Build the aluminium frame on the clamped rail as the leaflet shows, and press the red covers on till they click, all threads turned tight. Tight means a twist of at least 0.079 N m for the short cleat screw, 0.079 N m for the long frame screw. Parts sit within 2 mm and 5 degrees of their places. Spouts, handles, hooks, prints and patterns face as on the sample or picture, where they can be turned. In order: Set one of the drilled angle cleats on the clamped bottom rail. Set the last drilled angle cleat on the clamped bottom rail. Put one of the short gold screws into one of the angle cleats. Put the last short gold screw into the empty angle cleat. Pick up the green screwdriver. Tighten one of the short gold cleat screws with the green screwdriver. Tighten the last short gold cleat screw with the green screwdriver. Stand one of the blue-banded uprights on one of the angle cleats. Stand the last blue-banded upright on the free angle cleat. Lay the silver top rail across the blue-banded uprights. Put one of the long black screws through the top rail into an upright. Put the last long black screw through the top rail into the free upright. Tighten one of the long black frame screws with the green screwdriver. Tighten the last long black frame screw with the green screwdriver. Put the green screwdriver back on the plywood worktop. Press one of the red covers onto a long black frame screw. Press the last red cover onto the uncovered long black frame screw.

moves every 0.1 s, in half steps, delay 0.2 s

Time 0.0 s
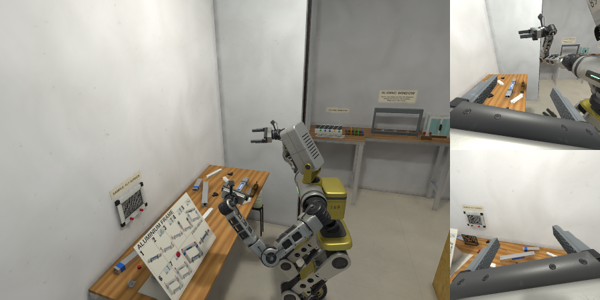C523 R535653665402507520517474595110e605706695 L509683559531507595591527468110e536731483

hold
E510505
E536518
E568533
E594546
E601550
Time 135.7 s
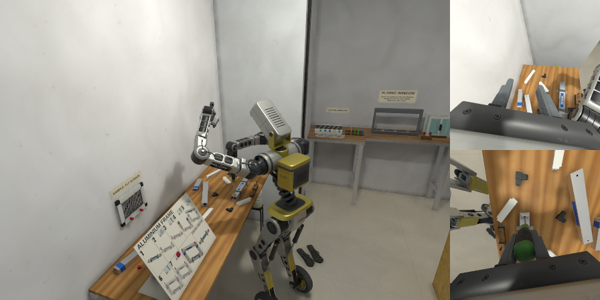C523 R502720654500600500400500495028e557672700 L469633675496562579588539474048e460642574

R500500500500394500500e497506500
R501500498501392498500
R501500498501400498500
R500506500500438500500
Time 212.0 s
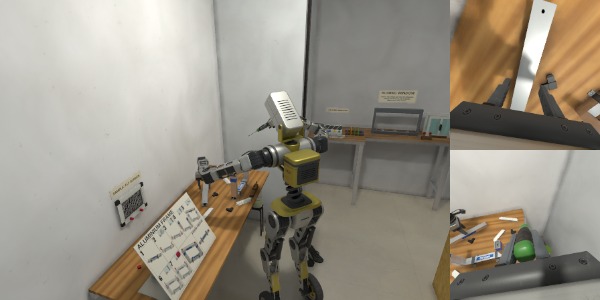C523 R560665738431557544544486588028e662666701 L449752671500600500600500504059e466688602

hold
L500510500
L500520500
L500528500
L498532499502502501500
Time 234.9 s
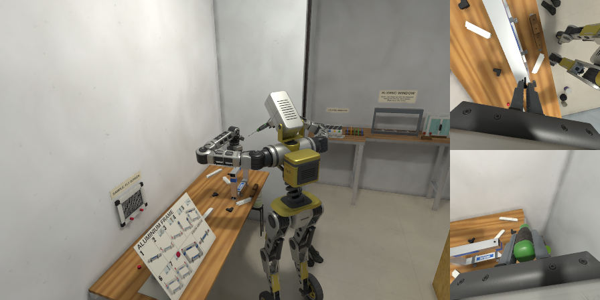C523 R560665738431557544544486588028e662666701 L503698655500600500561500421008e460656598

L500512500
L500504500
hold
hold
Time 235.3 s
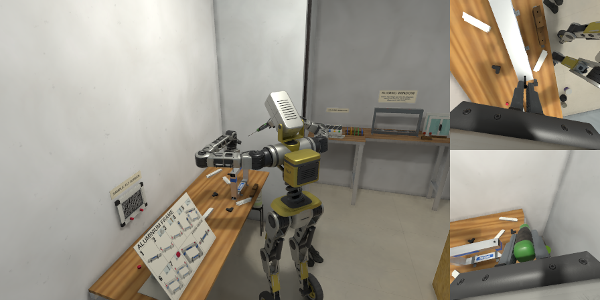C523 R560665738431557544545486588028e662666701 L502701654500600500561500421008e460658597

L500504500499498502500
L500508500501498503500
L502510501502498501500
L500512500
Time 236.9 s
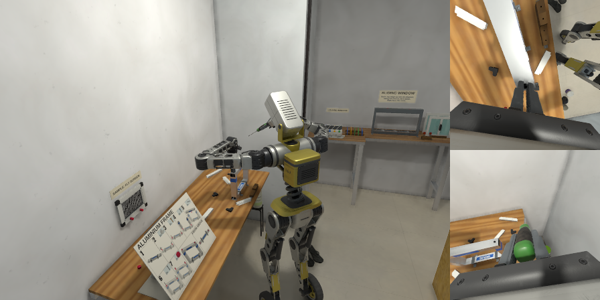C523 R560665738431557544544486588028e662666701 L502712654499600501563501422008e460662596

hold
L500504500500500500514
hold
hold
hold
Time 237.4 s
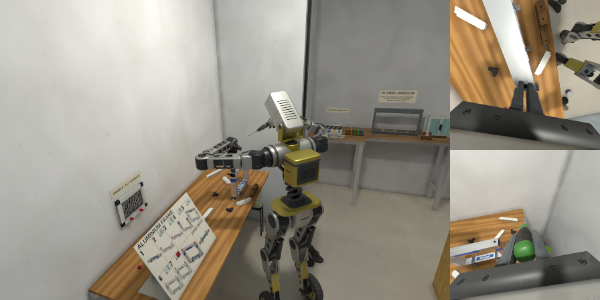C523 R560665738431557544544486588028e662666701 L502712654499600501563501422022e460662596

L500498500
L500490500
L500478500
Re500502500 L498464499e500482500
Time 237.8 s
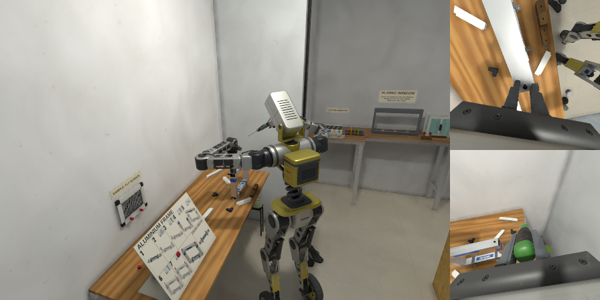C523 R560665738431557544544486588028e662666701 L502712654499600501563501422022e460662596

L496456500503498499500e502476496
L484460502510492498500e498484473
L470466505519486495500
L463470506525482491500
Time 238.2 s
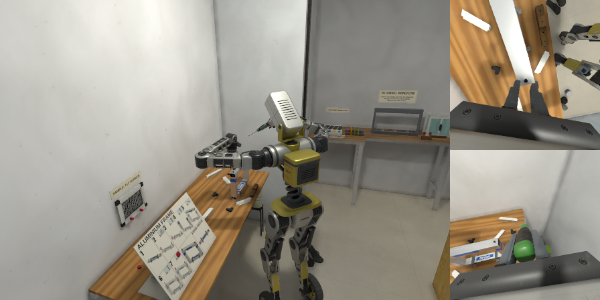C523 R561665738431558544544486588028e662666701 L499703655500600506566504425022e460658593

L460472507528480490500
L458472506527478492500
L458472506527478492500
L458472506527480492500
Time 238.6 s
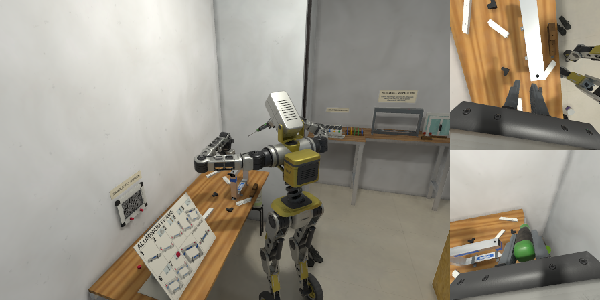C523 R560665738431557544544486588028e661666701 L491696656504596526577514438022e460658578

L456472506527480492500
L456472506528480490500
L456470506528480490500
L456470506527478492500
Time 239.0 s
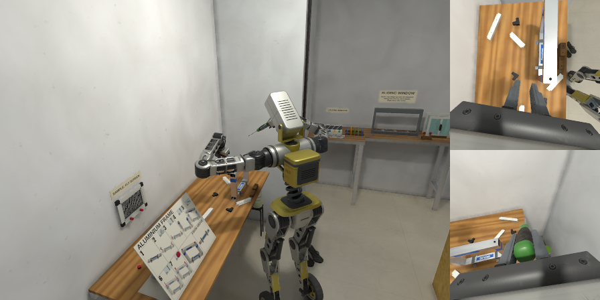C523 R560665738431557544544486588028e661666701 L482691657505590544585519452022e463659565

L456470506527478492500
L456470506527478492500
L455470505527480492500
L457470504527480492500
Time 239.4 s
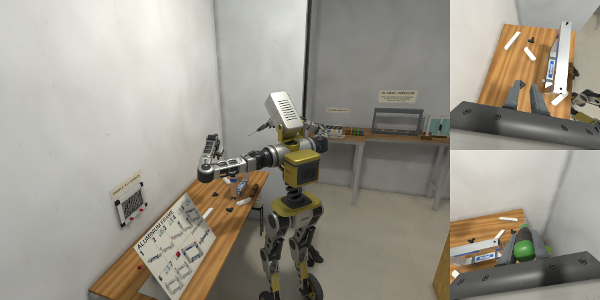C523 R560665738431557544544486588028e661666701 L472683659501577564594521473022e468660554

L462472503525482493500
L471480503518486494500
L482488501510492496500
L491494501505496498500
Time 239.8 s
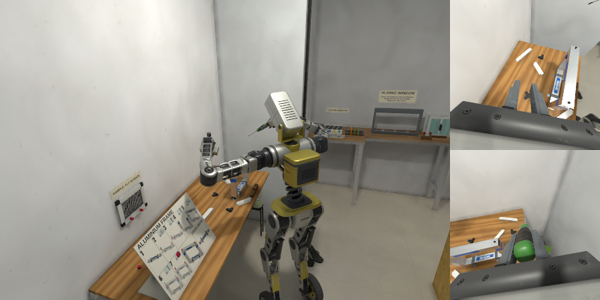C523 R560665738431557544544486588028e661666701 L465678659497566575597520487022e471661548

hold
hold
hold
B501500503
B504500513
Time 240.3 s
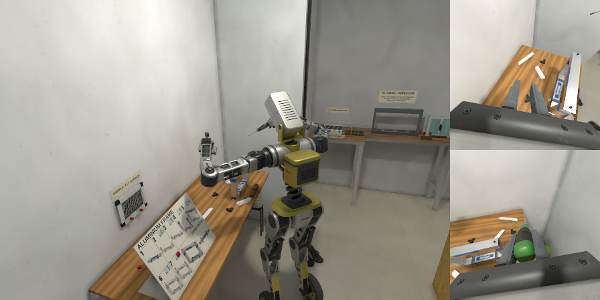C523 R560665738431557544544486588028e661666701 L463678659496564576598519489022e472661548

B509500528
L498502499 B514501542
R496502500 B518501553
B521501562
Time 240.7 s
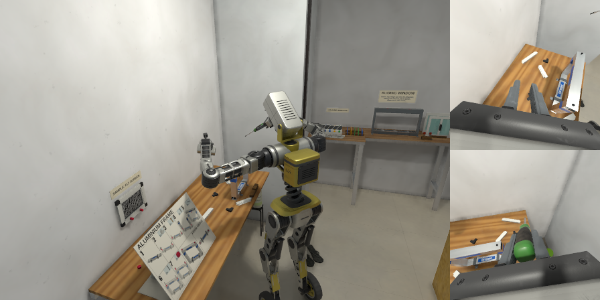C523 R549665738428557539538486592028e652666710 L458678652490564576598519496022e474661542

R498500499 L499500497 B523501569
B524502572
R498498499 B523502572
B522501569
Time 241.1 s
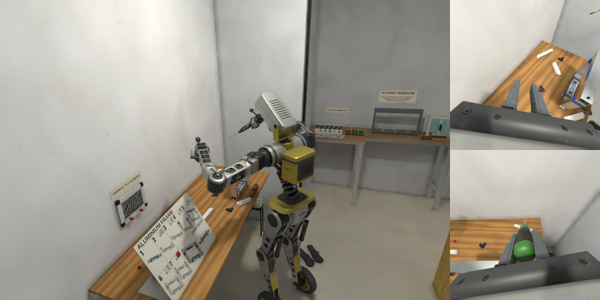C523 R512665735421558521516486598028e623666728 L443678630473564572596519519022e484661528

B520501563
L501500501 B518501554
B514501543
B510500529
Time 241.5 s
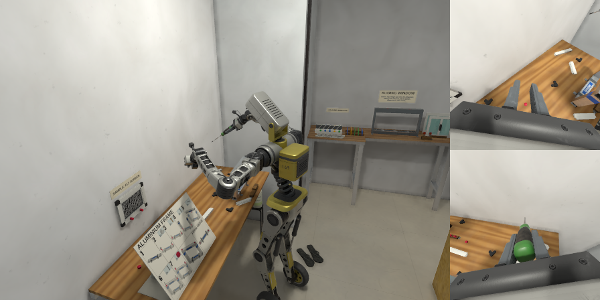C523 R484665726419558506498486599028e593666740 L436678610461564566591519536022e495661517

R504498502 L501498502 B505500515
R505498504 L501498504
hold
hold
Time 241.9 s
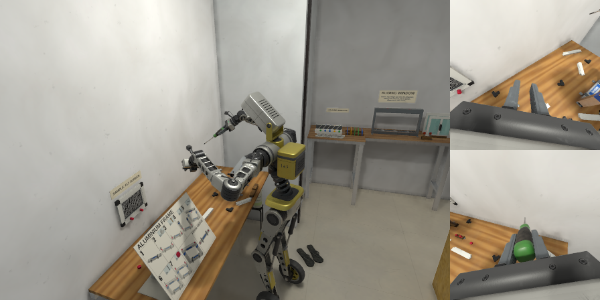C523 R479665723418557503494486599028e584666743 L435678607458564564590519540022e498661514

hold
R500498500
R502490499
R503478498504496499500
R507468492517482492500
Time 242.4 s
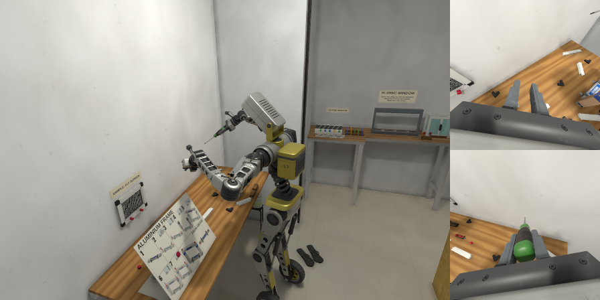C523 R479664723418557503494486599028e584666743 L435678607458564564590519540022e498661514

R515462486528470487500
R518462481537462482500
R521464482541456482500
R522466483543454480500
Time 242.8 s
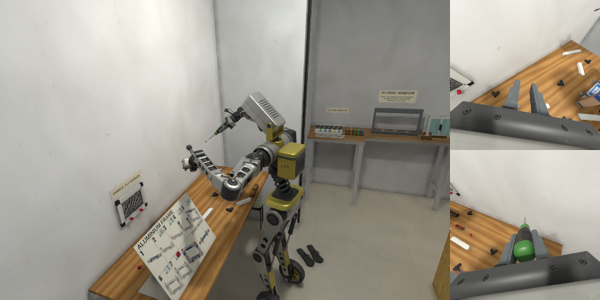C523 R482657721424564499473469591028e581659742 L435678607458564564590519540022e498661514

R525468484543454480500
R525472484541454482500
R528476487540452483500
R529480488538450481500
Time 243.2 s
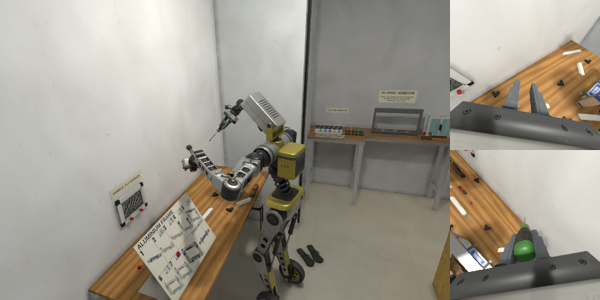C523 R487650717435576497439451562028e577650740 L435678606458564564590519540022e498661514

R531484492537450480500
R534488492534448479500
R536494495533446480500
R538500497530446480500e508470494
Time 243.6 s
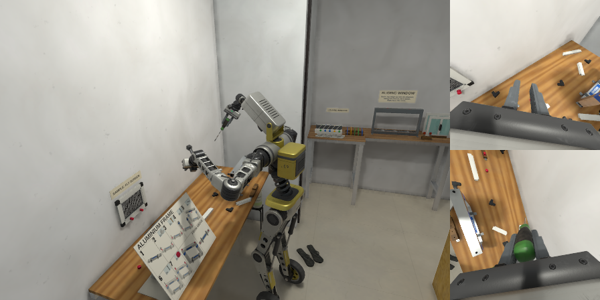C523 R493647715447585497418449526028e574644738 L435678606458564564590519540022e498661514

R539504498527446480500e519462496
R543510500526446481500e528462497
R544520502523444480500e529470498
R544528502520442480500e527480500
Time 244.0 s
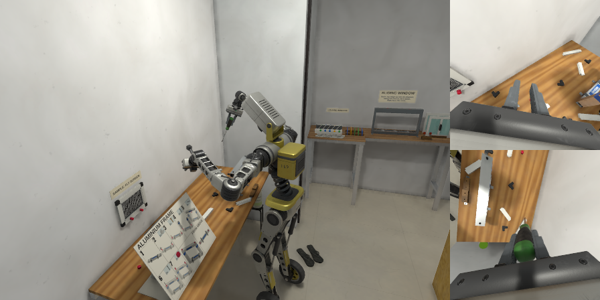C523 R501647714462592497410462480028e578637737 L435678606458564564590519540022e498661514

R546534501519442478500e527488502
R548544501514442479500e526498505
R550552503512440479500e528502507
R549560506509440478500e529508508
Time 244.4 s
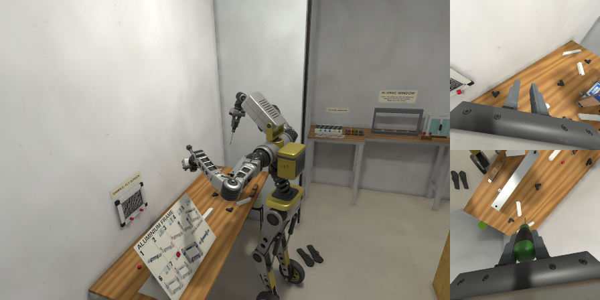C523 R511654715477597498424481438028e584634738 L435678606458564564590519540022e498661514

R549562506507442480500e523518510
R545556504507448482500e519518508
R535548504506458485500e518506504
R522532503503476490500e511502502
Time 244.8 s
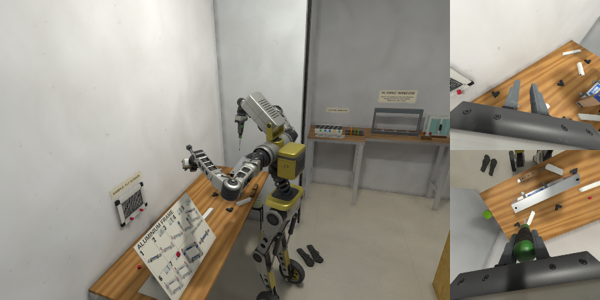C523 R522667716494600498456496410028e590638740 L435678606458564564590519540022e498661514

R510520500502490496500e507504502
R503512500e500502500
hold
R500498500499500498500
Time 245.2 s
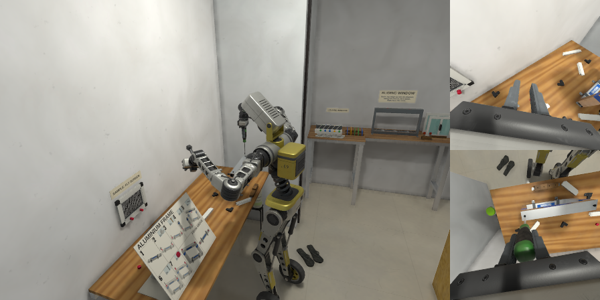C523 R526673716500600500471500404028e591638740 L435678606458564564590519540022e498661514

hold
R500500500500500500500
hold
R500506500
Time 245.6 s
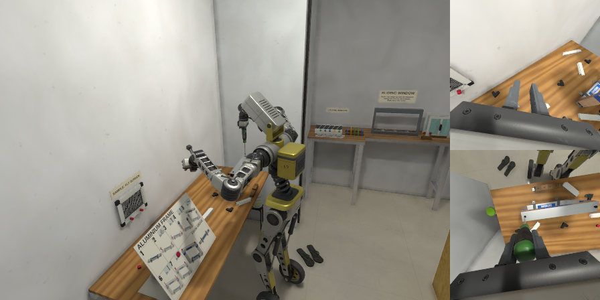C523 R526674716500600500471500404028e591638740 L435678606458564564590519540022e498661514

R499510498
R499512498
R500512500500508500500
R500508500500546500500
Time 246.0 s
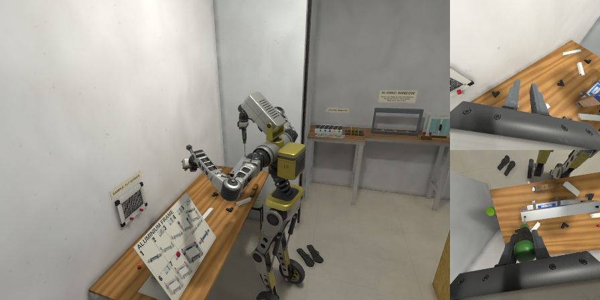C523 R526676716500600500470500404028e591639741 L435678606458564564590519540022e498661514

R498506501500586500500
R497506502500604500500e505488496
R498506501500610500500
R498506501500610500500
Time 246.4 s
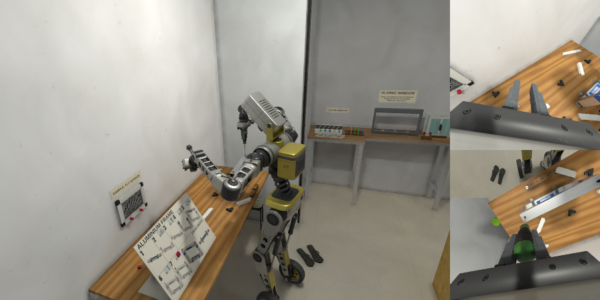C523 R526676716501600500420501440028e592637740 L435678606458564564590519540022e498661514

R500506503501610502500e508488497
R500506503501610502500
R501506502500610500500
R498506501500612500500e506486495
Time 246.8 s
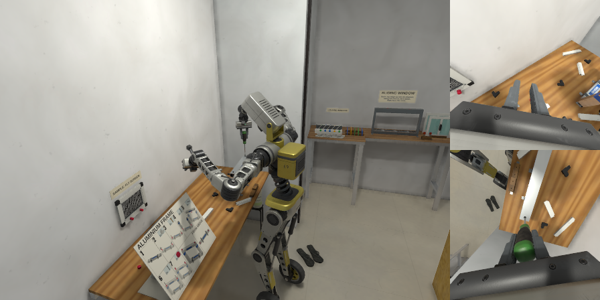C523 R526676716500600500400500507028e593635739 L435678606458564564590519540022e498661514

R498506501500612500500
R500506500500610500500
R501506502500610500500e508484494
R500506500500610500500
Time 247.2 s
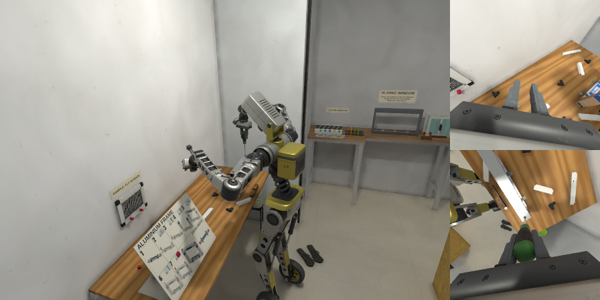C523 R526676716500600500437501578028e594632738 L435678606458564564590519540022e498661514

R500506500500610500500
R500504500500610500500e507484492
R500504500500610500500
R500504500500610500500
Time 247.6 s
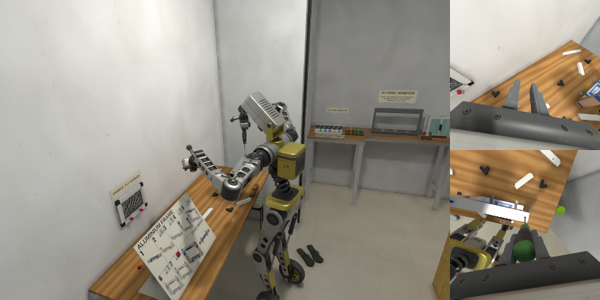C523 R526676716500600500524501597028e595628737 L435678606458564564590519540022e498661514

R500504500500610500500e506482491
R500504500500610500500
R500504500500610500500
R500504500500610500500e503480488
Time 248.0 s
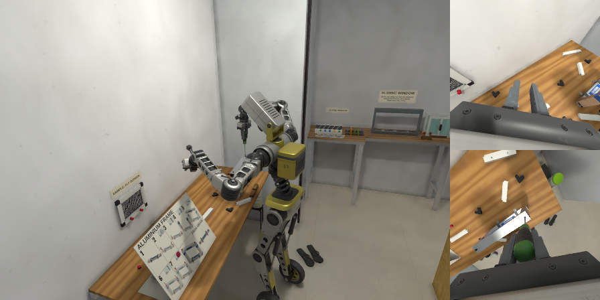C523 R526676716500600500581500558028e596625735 L435678606458564564590519540022e498661514

R499504498500610500500
R499504498500612500500
R498504501500612500500
R498504501500610500500e502474483
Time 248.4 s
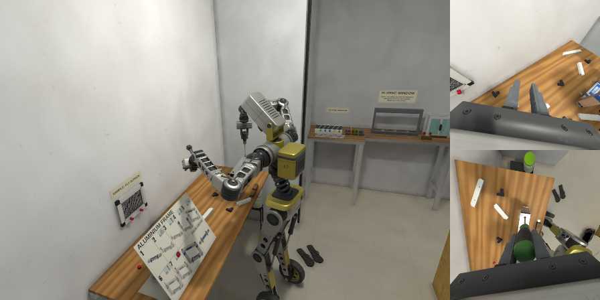C523 R526676716500600500598500480028e597620732 L435678606458564564590519540022e498661514

R498504501500602500500
R500504500500564500500
R500504500500524500500
hold
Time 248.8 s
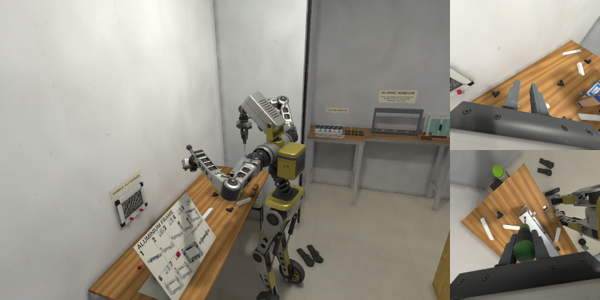C523 R526676716500600500564500423028e597616729 L435678606458564564590519540022e498661514

hold
R498496501500496500500
R498490501500486500500
R500490500500450500500
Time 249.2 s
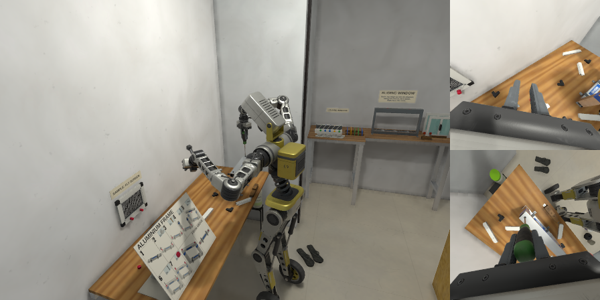C523 R526676716500600500563500422028e597616729 L435678606458564564590519540022e498661514

R502496499500414500500
R500500500498398501500
R500500503500394500500e500518513
R500498500500394500500
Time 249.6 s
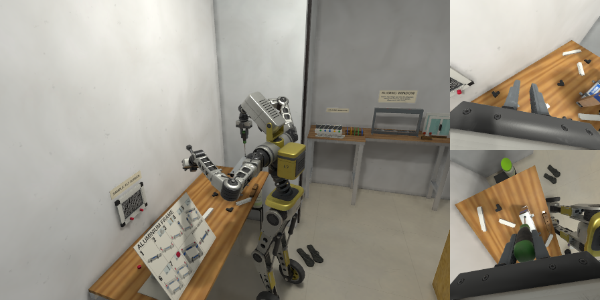C523 R526675716500600500597500476028e597620732 L435678606458564564590519540022e498661514

R500498500500394500500
R500500500500392500500
R501500502500392500500e499516508
R500500500498394501500
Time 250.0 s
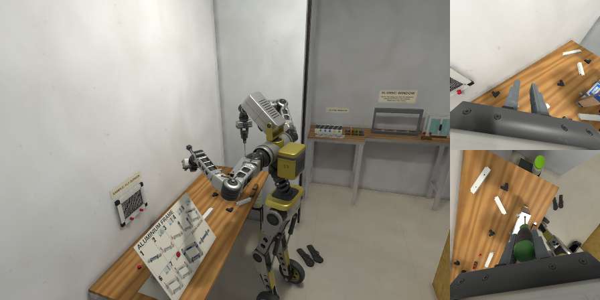C523 R526675716500600500585500553028e596624734 L435678607458564564590519540022e498661514

R500500500498394501500
R498500501500394500500
R500500500500392500500e495512506
R500500500500392500500
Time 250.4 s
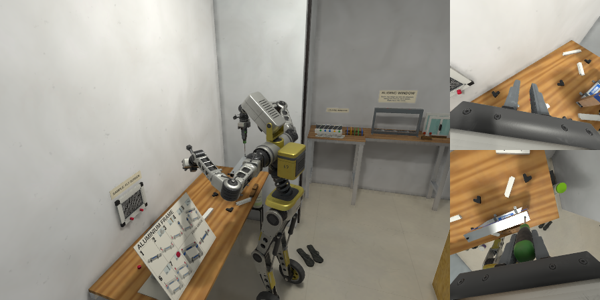C523 R526675716500600500531500595028e595628737 L435678606458564564590519540022e498661514

R500500500501394502500
R500500500500394500500
R500500500500394500500e495510504
R497500500500394500500
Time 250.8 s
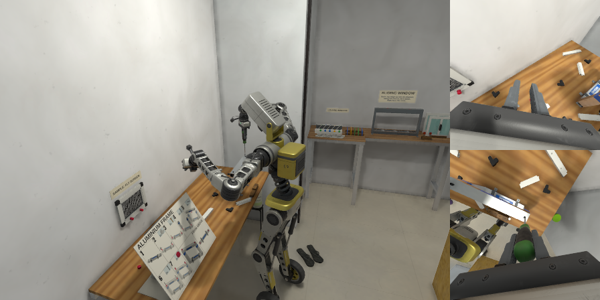C523 R526675716500600500453500588028e594631738 L435678607458564564590519540022e498661514

R499500498500392500500
R500500500500392500500
R500500500500394500500e495510504
R500500500500394500500
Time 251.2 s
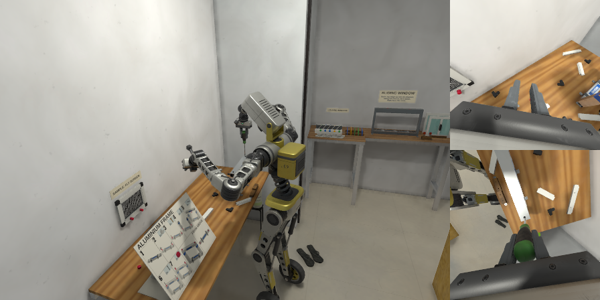C523 R526675716500600500402500518028e593634739 L435678606458564564590519540022e498661514

R499498498500392500500
R500500500500392500500e495512504
R500502500500400500500
R502506499500438500500
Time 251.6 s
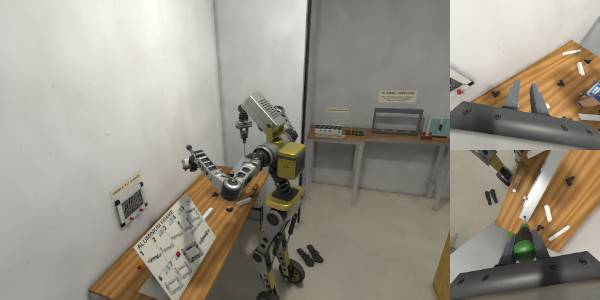C523 R526675716500600500414500450028e592637740 L435678607458564564590519540022e498661514

R500510500500486500500
R500508500500542500500
R500506500500584500500e505488496
R500504500500604500500
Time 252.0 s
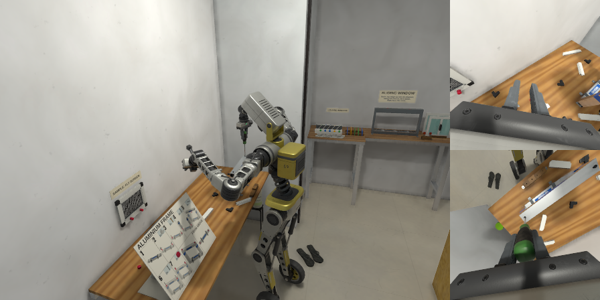C523 R526676716500600500416500445028e592638740 L435678606458564564590519540022e498661514

R498504501500610500500
R498504501500610500500
R498504501500610500500e508484494
R500504500500610500500
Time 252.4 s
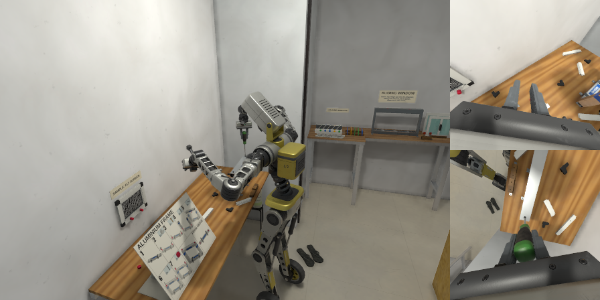C523 R526676716500600500401501512028e593636740 L435678606458564564590519540022e498661514

R500504500500610500500
R500504500500610500500
R500504500500610500500e508484494
R500504500500608500500
